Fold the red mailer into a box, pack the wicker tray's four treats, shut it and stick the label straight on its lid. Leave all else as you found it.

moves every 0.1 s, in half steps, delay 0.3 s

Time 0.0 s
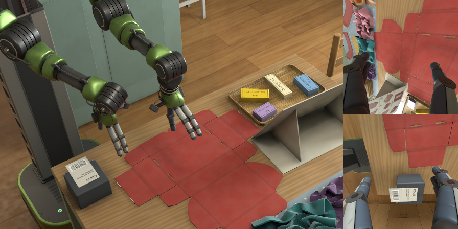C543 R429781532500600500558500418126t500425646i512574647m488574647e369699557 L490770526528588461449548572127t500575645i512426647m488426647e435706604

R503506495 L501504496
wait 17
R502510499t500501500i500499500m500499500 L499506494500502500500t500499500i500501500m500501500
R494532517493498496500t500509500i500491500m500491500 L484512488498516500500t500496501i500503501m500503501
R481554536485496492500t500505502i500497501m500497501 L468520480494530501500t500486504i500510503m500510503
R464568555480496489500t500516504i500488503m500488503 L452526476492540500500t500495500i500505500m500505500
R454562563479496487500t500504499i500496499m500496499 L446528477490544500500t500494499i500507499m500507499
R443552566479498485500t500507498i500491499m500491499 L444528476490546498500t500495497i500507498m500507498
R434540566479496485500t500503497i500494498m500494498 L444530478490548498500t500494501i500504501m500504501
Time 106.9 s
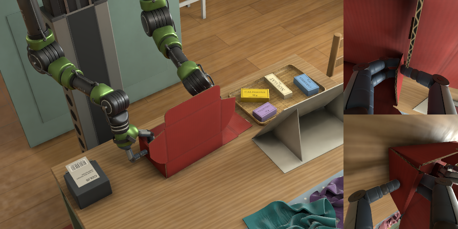C543 R458809541558581506559452565006t500490625i512513630m488513631e371745601 L512813564494597475578520559000t500506626i512492630m488493628e469742643

hold
hold
hold
R505510495
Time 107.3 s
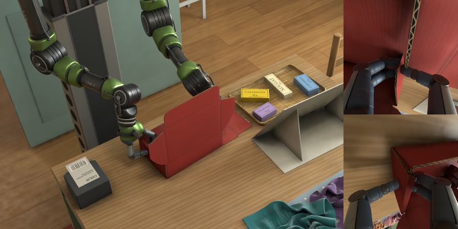C543 R458810540547588494569468565004t500490626i512511628m488511629e374745600 L512814564494597475578520559000t500506626i512492630m488493628e469742643

R504516493t500513492i500489493m500493497 L496520499t500486492i500517488m500513493
R504522493t500512493i500490494m500494498 L488520491t500487494i500516489m500512494
R504526493t500510494m500495498 L478518482t500491496i500512493m500509496
R506532493t500509496i500490495m500495499 L478520482t500497499i500505498m500503499
R506536493t500509496i500490497m500492495 L482516489500504502500t500500499i500501499m500499500
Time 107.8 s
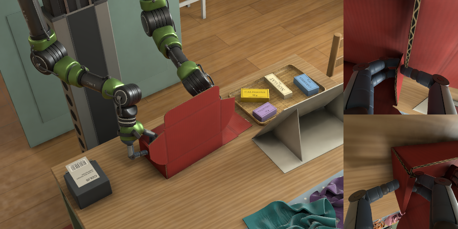C543 R458810540546588494569468565004t500490625i512511628m488511629e374745599 L512813564494597475578520559000t500506626i512492630m488493629e469742643

Rt500507498 L488494497489508503500t500501499i500500499m500497500
L491470504478512507500t500502499i500499498m500496500
R506526499 L497446503467512508500t500503499i500498498m500495500
Rt500504501m500491496 L500438500465512510500t500504500m500495500
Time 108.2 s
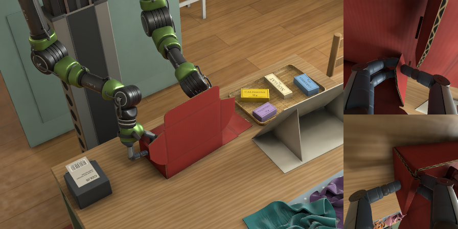C543 R457812539547588493569468565003t500493621i512513628m488513630e374745599 L510813561494597474578520559000t500508626i512489631m488494629e469742641

Ri500489495 L498440493469512517500m500496501
L489446485475512525500t500504504i500499501m500498502
L478452474480512532500t500500502i500502500m500501501
L464458462483510535500t500500502i500502501m500502501
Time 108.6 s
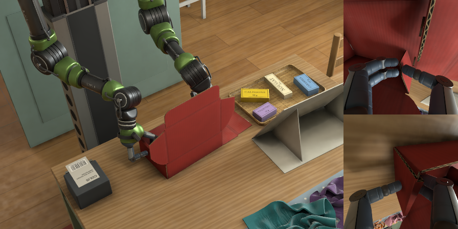C543 R458812539547588493569468565003t500494620i512513629m488514629e374745599 L508806562488591460581532550007t500511626i512487630m488489629e466744651

L452462451485510537500t500498499i500502499
L442466441485510535500t500494497i500505498m500505498
L434480426493508527500t500499500i500501500m500501500
L425494412504504517500t500496498i500503499m500503498
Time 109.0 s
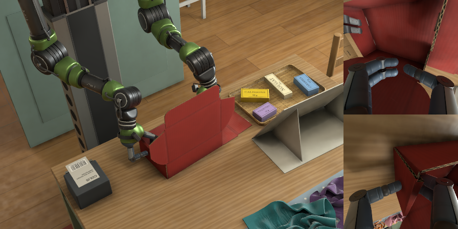C543 R458812539547588493569468565003t500494620i512513629m488514628e375745599 L504796559472582450577550539009t500513629i512487630m488488630e467744653

L419504402512502509500t500500502i500501501m500502501
L415510401515500506500t500498502i500504501m500504501
L412512406513500505500t500498502
L406514413511500505500t500496501i500504501m500503501
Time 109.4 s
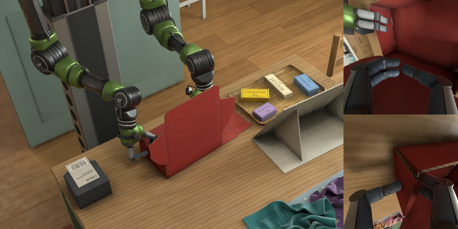C543 R458812539547588493569468565003t500493621i512513629m488514628e375745599 L493791547457573447569565533003t500510627i512490629m488491629e469743646

R506524499 L401520416507500504500t500499499i500501499m500501499
L400528420t500494496i500505497m500505497
L424538440t500489492i500509495m500509495
L454546462t500487490i500511494m500511494
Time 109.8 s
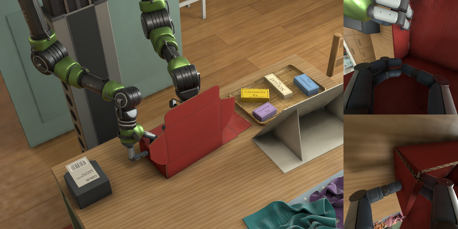C543 R458812539547588493569468565003t500493621i512513629m488514628e374745599 L477792532454576453567564538000t500508629i512493631m488495630e469739632

L485548484t500492495i500506497m500507497
L501546494t500497499i500503499m500504499
L508538500t500501502i500499501m500500501
L508538500t500504503i500498502m500499501
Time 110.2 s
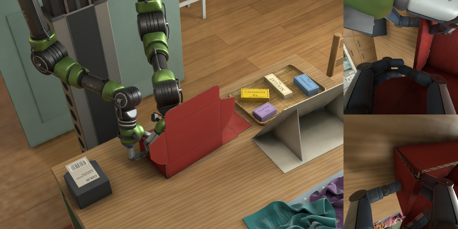C543 R458812539547588493569468565003t500494621i512513629m488514628e375745599 L463797521454576455567564539000t500503626i512498628m488498629e466734622

L508540500m500499501
L506542499501500502500
L506540499t500506504m500500501
hold
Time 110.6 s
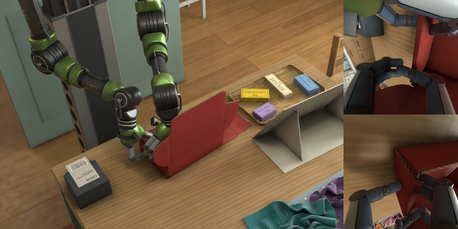C543 R458812539547588493569468565003t500493621i512513629m488514629e375745599 L463800521454576454567563538000t500500624i512496629m488497629e466734621

Lt500507504
hold
Li500500501m500500502
hold
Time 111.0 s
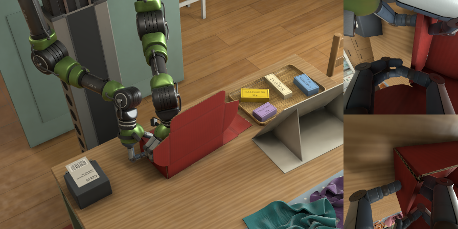C543 R458813539547588493569468565003t500493621i512513629m488514629e375745598 L463801521456577454568562539000t500499624i512495629m488496629e466733620

L504518501t500508504
L501484506
R492518490 L503462515m500499502
R469516474502500500500 L511450523
R444514460 L530458538
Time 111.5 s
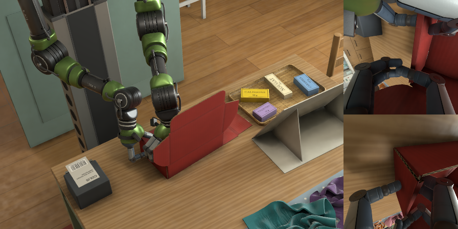C543 R458813539547588493569468565003t500493621i512513629m488514629e375745598 L463801521456578455568562540000t500500624i512495629m488496629e466734620

R427514451 L549474551t500495498i500505498m500504498
R434516457t500503499i500495498m500495499 L552488548t500490493i500509495m500509494
R457516473t500501499i500500501m500499500 L536496529t500487491i500510494m500511493
Rt500500498i500501500m500502500 Lt500491494i500507495m500508495
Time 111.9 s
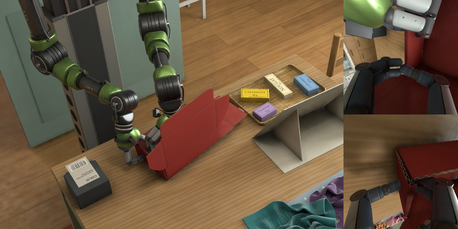C543 R453813535547588494569468565003t500493623i512513629m488514628e374745599 L466793526454576455567563539000t500507627i512495630m488495631e466737626

Rt500499498i500502500m500503500 Lt500497498i500503498m500504498
Rt500497499i500502500m500504500 L503506497t500501501i500500501m500500501
Rt500491502i500506500m500507501 Lt500505503i500497502m500497502
Rt500488505i500507501m500507502
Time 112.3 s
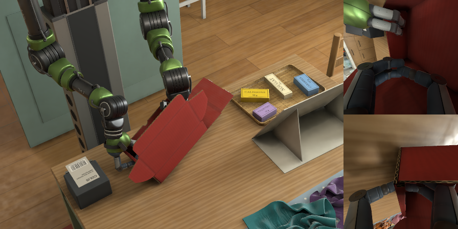C543 R447813530547588495569467565007t500491624i512516629m488515628e371745600 L471791532454576454566564539000t500502624i512498628m488498628e467739632

Rt500489505i500505501
Rt500493504m500502501 Lt500501501
Lt500498499i500502499m500502499
R501486496499502504500t500498501 L518500513495500503500t500498500i500501499m500501499
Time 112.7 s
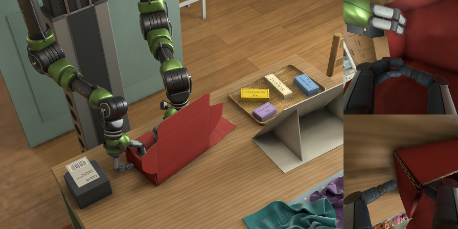C543 R446814530546588494569468565023t500482626i512522630m488522630e371745601 L471792531454576455566564539000t500506627i512496630m488496630e467739632

R501452496496502509500 L548492540484502506500t500502501i500498500m500498500
R503420497500500508500 L574488568479500509500t500509502i500492501m500491501
R509406504511496498500 L589490583479498509500t500510502i500491501m500490501
R528418513520494493500 L590494586490492506500t500508501i500492500m500491500
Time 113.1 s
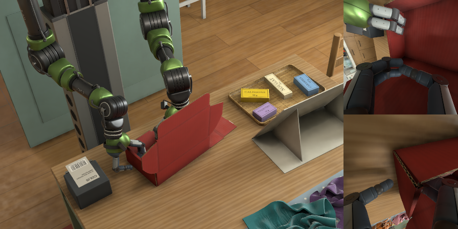C543 R446813530546589494570469565029t500477629i512523630m488523630e371745601 L473791532453575453566565538000t500505627i512496630m488496630e468739632

R556444522522494493500 L590500586501486502500t500505501i500494500m500494500
R586470527519496496500m500499500 L587508583513482499500t500504501i500495500m500496500
R606484528519496498500 L587514581517480498500
R608500522517498498500 L587518581519480496500t500503500i500497500m500497500
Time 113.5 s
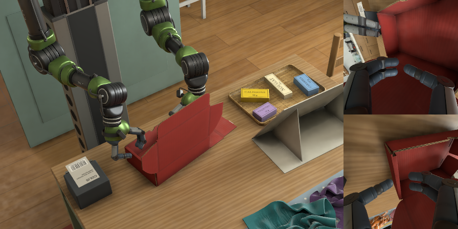C543 R448798532546589499569465564029t500477629i512523630m488523630e372745600 L487789546451568445562571533012t500515629i512487631m488486631e468743646

R599518508519498496500 L587520581521478497500
R581548495519498496500 L584524576521478497500t500503500i500497500m500497500
R565578485519496496500 L584528568521478497500t500502500
R547596483517496498500 L582538559519478496500t500502500i500497500m500497500
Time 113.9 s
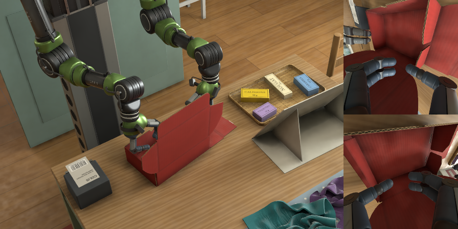C543 R463794536547588508567458562029t500477629i512523630m488522630e381744593 L500790559457572446559568544019t500518630i512483631m488483631e468744652

R528602488 L582552553519478496500
R514590493 L578570550519478496500t500502500i500498500m500497500
R509572498 L577582548521478497500t500502500
R506548499500500498500 L563574538517482498500i500499500
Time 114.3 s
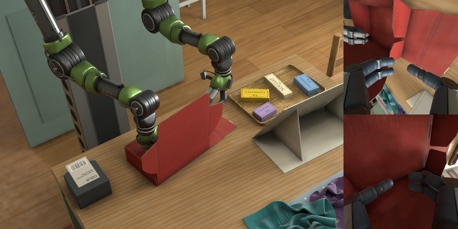C543 R476807536548586520565450557029t500477629i512523630m488522630e393741585 L516795573466580450552560560025t500521630i512480631m488480631e470744653

L538548522
Rt500498502
hold
R502514500t500495504
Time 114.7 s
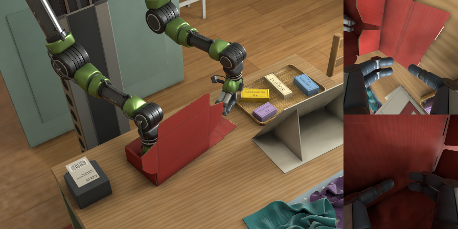C543 R477817535548585521565449557026t500479627i512523630m488522630e397739582 L528807581472585455545553572029t500523630i512478631m488478631e474743651

Rt500494505
Rt500493505
Rt500493506
Rt500492506 L502504499
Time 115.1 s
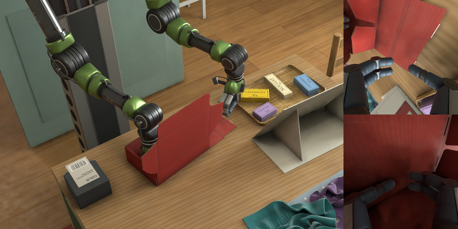C543 R477817535548585521565449557025t500480626i512523630m488522630e397738581 L529808582473586456545552573029t500523630i512478631m488477631e475743650

Rt500491506 L500504500
hold
Rt500490505
Rt500490506
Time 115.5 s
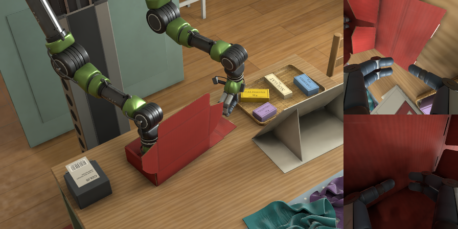C543 R477817535548585521565450557026t500480628i512523630m488522630e397738581 L529808582473586456545552573029t500523630i512478631m488477631e475743650

Rt500489506
Rt500489506
Rt500488506 L500508502500498500500
L485528529500490500500
Rt500487506 L467548558502482499500
L468556554502484499500
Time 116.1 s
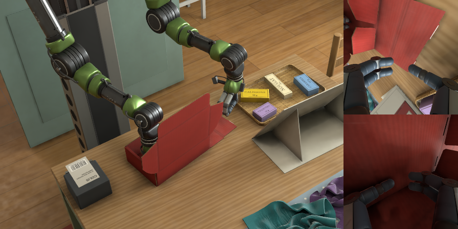C543 R477816535548585521565450557026t500479629i512523630m488522630e397738581 L528808582473586456545552573029t500523630i512478631m488477631e475743651

Rt500486506 L479550528500490500500
Rt500486506 L488534499
L487522485
Rt500486506 L486512482
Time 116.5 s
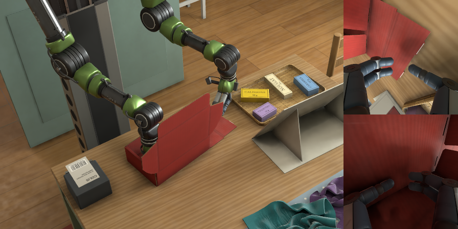C543 R477816535548585520565450557027t500478629i512523630m488522630e397738582 L524814590477586454539551577029t500523630i512478631m488477631e469744657

L486508482
L487508486500500502500
Rt500486506 L489508487497500503500
R502522500502500499500t500486506 L490506489488500507500
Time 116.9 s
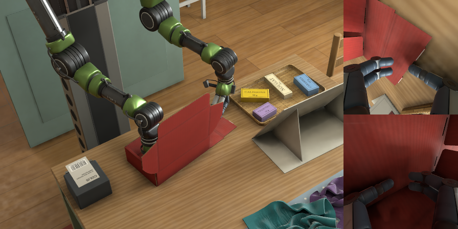C543 R477816535548585521565450557028t500478629i512523630m488522630e397738581 L522817589478586454538551577029t500524629i512478631m488477631e468745657

L492500492481500512500t500497501
L493496494473500516500t500496501
L493490494471500518500t500495500
L494486492474500514500t500493500
